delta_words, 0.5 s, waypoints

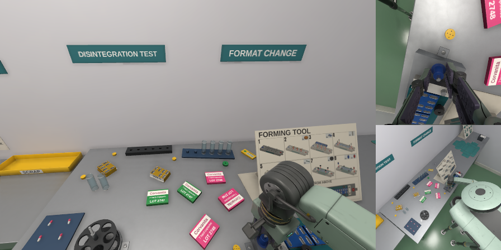R 217 484 209, 11 99 5, -42 0 91, 30. Base. Camera 540, 0 49 87, 100 0 0

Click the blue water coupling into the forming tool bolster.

R left 11 up 103 near 6 ccw 1 open 47 B500500500
